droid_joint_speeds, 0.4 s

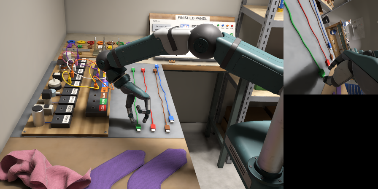R joints -59 66 53 107 138, 312 443 38, -48 -2 -87, 3 -100 1, 14, tips 15 26 125, 15 67 125, 6 44 74. Torso joints 626. Base. Camera -510 524 608, 87 -9 -49, -7 -100 6

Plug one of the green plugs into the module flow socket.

[0.00, 0.09, -0.04, -0.05, -0.02, 0.85, 0.000, 0.000, 0.000, 0.000, 0.000, 0.000, 0.000, 0.000, 0.000, 0.000, 0.000, 0.000, 0.000]
